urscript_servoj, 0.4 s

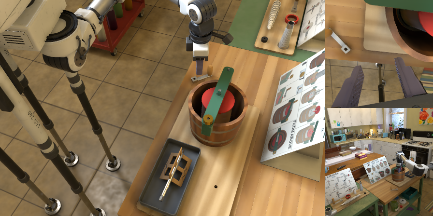R joints -78 96 79 119 79 96 131, 637 126 210, 0 -1 -100, 12 -99 1, 47. Torso joints 682. Camera 687 -621 987, -15 57 -81, 98 18 -5
servoj([-1.3604, 1.6810, 1.3861, 2.0758, 1.3802, 1.6703, 2.2849])
rq_move(145)
set_torso([0.682])

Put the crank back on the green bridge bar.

servoj([-1.5253, 1.6043, 1.5109, 2.0576, 1.5135, 1.6036, 2.2357])
